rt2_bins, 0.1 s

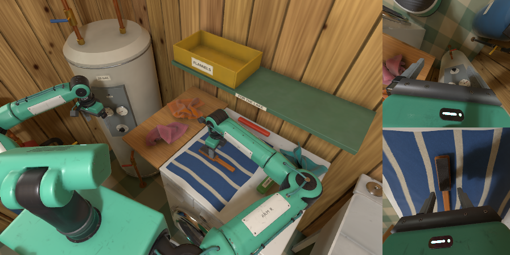R 587 -141 62, 1 -1 -100, 98 -19 1, 56. L 462 405 154, 0 0 -100, 0 100 0, 110. Base. Camera 11 -306 899, 59 29 -75, 41 -91 -3

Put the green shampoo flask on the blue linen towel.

0 127 118 131 128 128 141 113 128 128 128 128 128 128 0 128 128 128
